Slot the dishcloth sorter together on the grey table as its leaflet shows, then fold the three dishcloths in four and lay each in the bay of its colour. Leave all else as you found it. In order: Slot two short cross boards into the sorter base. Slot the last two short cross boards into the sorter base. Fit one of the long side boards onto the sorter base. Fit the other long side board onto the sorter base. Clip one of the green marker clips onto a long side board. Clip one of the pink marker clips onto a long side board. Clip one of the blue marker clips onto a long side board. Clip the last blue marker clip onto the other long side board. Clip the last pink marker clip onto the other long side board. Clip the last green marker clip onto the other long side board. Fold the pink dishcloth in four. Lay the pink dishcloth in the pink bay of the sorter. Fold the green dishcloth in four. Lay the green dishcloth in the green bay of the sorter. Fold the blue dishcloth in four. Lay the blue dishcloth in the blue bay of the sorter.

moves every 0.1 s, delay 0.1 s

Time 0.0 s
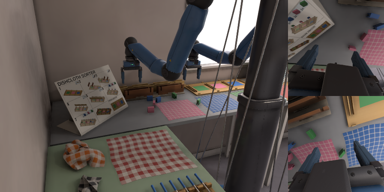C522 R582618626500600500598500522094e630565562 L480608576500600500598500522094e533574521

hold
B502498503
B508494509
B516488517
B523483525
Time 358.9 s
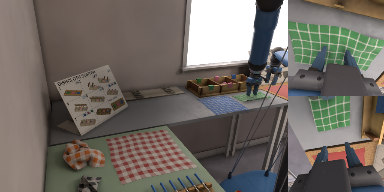C522 R733633642499600501466499594048e742582562 L696652630500600500594500533050e659573561

L500502500
hold
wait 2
L500502500
L500504500
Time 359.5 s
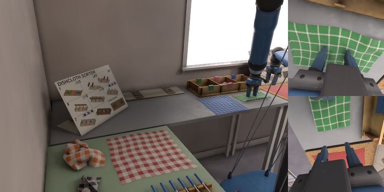C522 R733633642499600501466499594048e742582562 L696653630500600500594500533050e659573562

L500504500
L500503500
L500504499
hold
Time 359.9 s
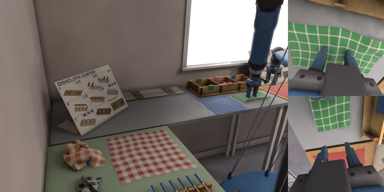C522 R733633641499600501466499594048e742582562 L696653630500600500594500533050e660573562

L500503500
L500503500500500500496
hold
hold
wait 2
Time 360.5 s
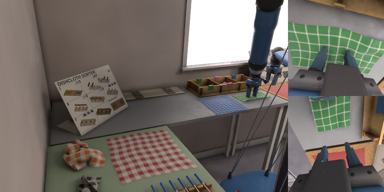C522 R733633641499600501466499594048e742582562 L696653630500600500594500533048e660573562

hold
L499503499500500500496
hold
hold
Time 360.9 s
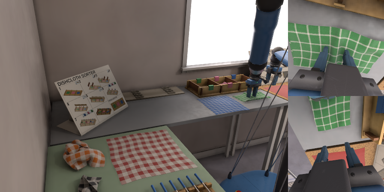C522 R733633641499600501466499594048e742582562 L696653630500600500594500533043e660573562

hold
L500503499500500500495
hold
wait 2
L499503499499500500496
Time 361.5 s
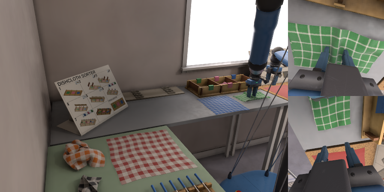C522 R733633641499600501466499594048e742582562 L696653630500600501594500533038e660573562

hold
hold
hold
L500503499500500500496
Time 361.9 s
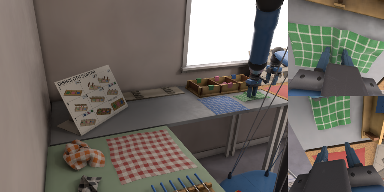C522 R733633641499600501466499594048e742582562 L696653630500600500594500533034e660573562

hold
hold
L499502499
L499502499500500500496
hold
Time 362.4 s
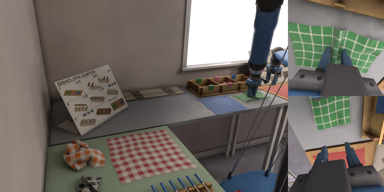C522 R733633641499600501466499594048e742582562 L696653630500600500594500533027e660573562

L500503499
hold
L500503499500500500496
hold
hold
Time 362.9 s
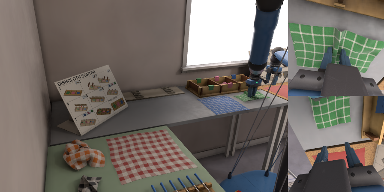C522 R733633641499600501466499594048e742582562 L696653630500600500594500533024e660573562

hold
L499502499499500500495
hold
L500503500
hold
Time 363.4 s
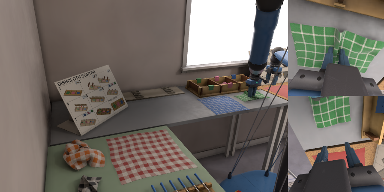C522 R733633641499600501466499594048e742582562 L696653630500600500594500533019e660573562

L500503499500500500496
L500502499
hold
hold
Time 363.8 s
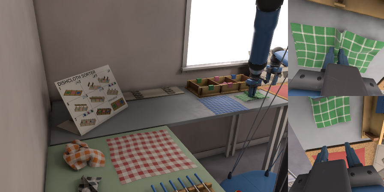C522 R733633641499600501466499594048e742582562 L696653630500600500594500533016e660573562

L500502499500500500496
hold
hold
hold
L499502500500500500496
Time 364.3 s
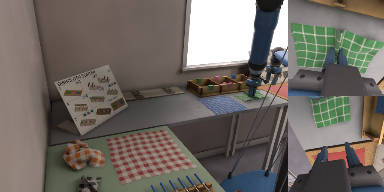C522 R733633641499600501466499594048e742582562 L696653630500600500594500533013e660573562

hold
hold
hold
L500503499500500500496
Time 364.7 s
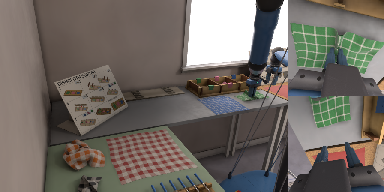C522 R733633641499600501466499594048e742582562 L696653630500600500594500533011e660573562

hold
L499502499
hold
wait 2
L500503499
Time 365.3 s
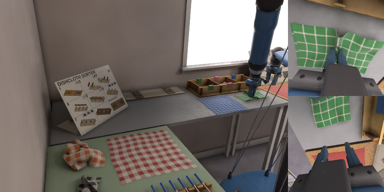C522 R733633641499600501466499594048e742582562 L696653630500600500594500533010e659573561

hold
hold
L500500500
hold
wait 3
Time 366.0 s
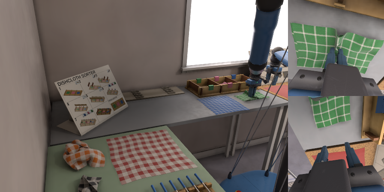C522 R733633642499600501466499594048e742582562 L696653630500600500594500533010e660573562

L500500500500500500510
L500500500500500500508
hold
hold
L500500500500500500506
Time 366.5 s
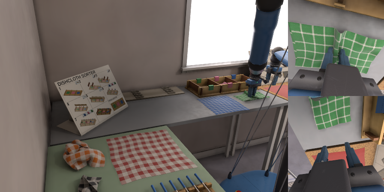C522 R733633642499600501466499594048e742582562 L696653630500600500594500533020e660573562

hold
hold
hold
hold
hold
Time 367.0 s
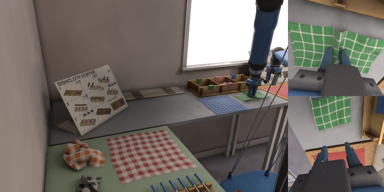C522 R733633642499600501466499594048e742582562 L696653630500600500594500533026e660573562

hold
hold
L500500500500500500508
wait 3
L500500500500500500508
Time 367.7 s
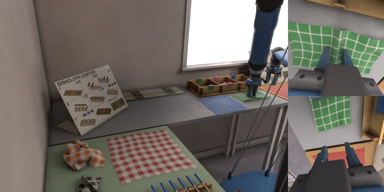C522 R733633642499600501466499594048e742582562 L696653630500600500594500533034e660573562

hold
hold
hold
L500500500500500500507
hold
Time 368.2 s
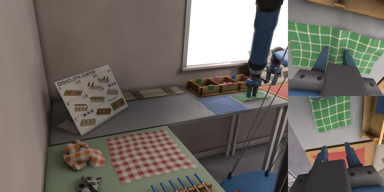C522 R733633642499600501466499594048e742582562 L696653630500600500594500533049e660573562

hold
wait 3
L500499500
L500497499
L500496499
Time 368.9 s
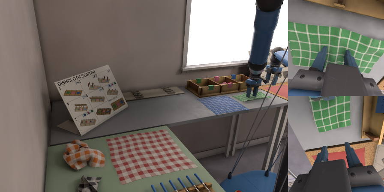C522 R733633642499600501466499594048e742582562 L696653630500600500594500533049e659573561

L501495500
L503495501
L503497501
hold
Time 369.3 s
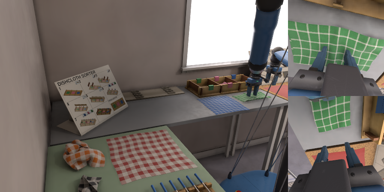C522 R733633642499600501466499594048e742582562 L697651630500600500594500533049e660573562

L501500500
hold
hold
hold
L500501500
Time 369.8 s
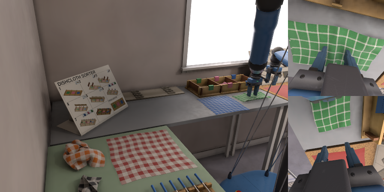C522 R733633642499600501466499594048e742582562 L697651630500600500594500533049e660573562

L500503500
L500503500
L500502500
L500501500
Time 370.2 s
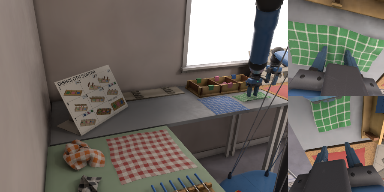C522 R733633642499600501466499594048e742582562 L697652630500600500594500533049e660573562

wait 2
L500500500
L500502500
hold
L500501500
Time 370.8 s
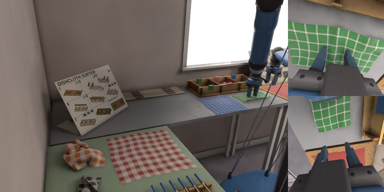C522 R733633642499600501466499594048e742582562 L697653630500600500594500533049e660572562

L500501500
L500503500
L500503500500499500496
L500504499
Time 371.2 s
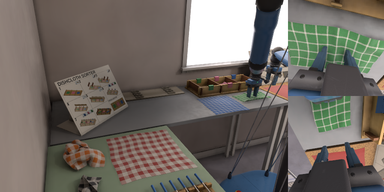C522 R733633641499600501466499594048e742582562 L697653630500600500594500534049e660572563

L500504499500500500495
hold
hold
L499503499
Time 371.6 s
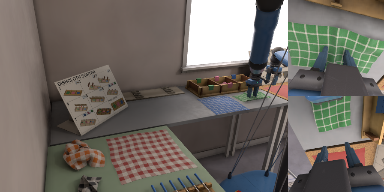C522 R733633641499600501466499594048e742582562 L697653630500600500594500534044e661572563

L499503499500500500496
hold
hold
hold
L500504499499500500496
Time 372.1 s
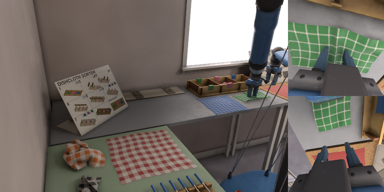C522 R733633641499600501466499594048e742582562 L697653630500600500594500534037e660572563

hold
hold
L499503499
L499503499500500500495
hold
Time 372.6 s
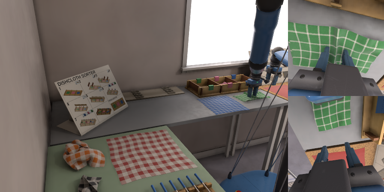C522 R733633641499600501466499594048e742582562 L697653630500600500594500534033e661572563

L500504498
hold
L499504498500500499496
hold
L499504499499500500500
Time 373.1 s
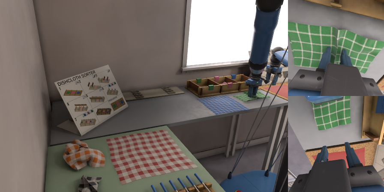C522 R733633641499600501466499594048e742582562 L697653630501600501594499534029e660572562

hold
L499504498500500500495
hold
L500503499
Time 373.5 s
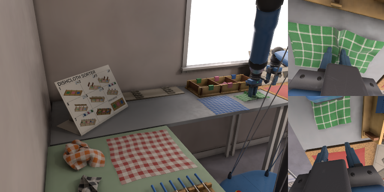C522 R733633641499600501466499594048e742582562 L697653630500600501594499534024e660572562

L500503499499500500500
L500504498499500500496
hold
hold
